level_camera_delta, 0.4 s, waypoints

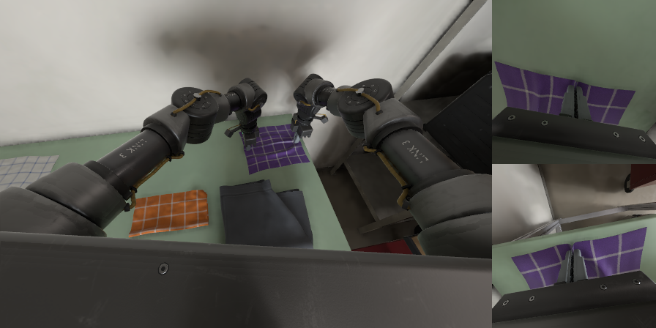R 242 638 538, 0 100 0, 20 0 -98, 2. L 9 638 492, 1 100 0, -19 0 98, 3. Base. Head 3 58. Camera 1453, 0 85 53, 100 0 0

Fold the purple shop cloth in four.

R500465500500501500499 L500466499500500500502 B500500500 E499500
